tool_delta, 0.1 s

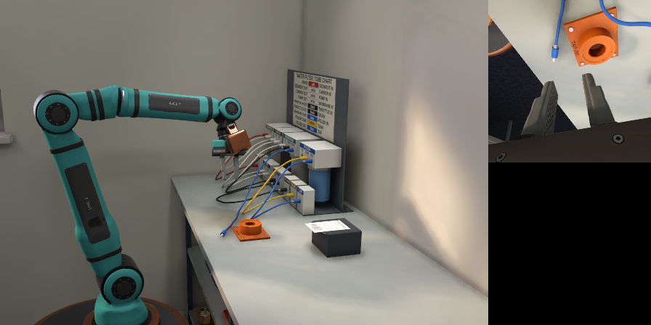R -45 445 1645, 6 91 -40, 99 0 17, 29. Camera 623, 0 24 97, 100 0 0

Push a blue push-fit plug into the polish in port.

R490482562508502517500
